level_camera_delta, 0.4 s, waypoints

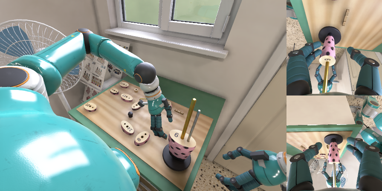R 261 442 177, -46 83 31, -56 0 -83, 64, tips 0 -41 145, 12 40 147, -12 40 147. L 88 419 323, 36 91 -20, 51 -1 86, 67, tips 0 43 145, 12 -41 147, -12 -41 147. Base. Camera 564, -1 63 78, 100 1 0

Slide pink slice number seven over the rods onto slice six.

R500500500500500500501m500500500 L483540632500452515501i500499500m500500500 B500500500
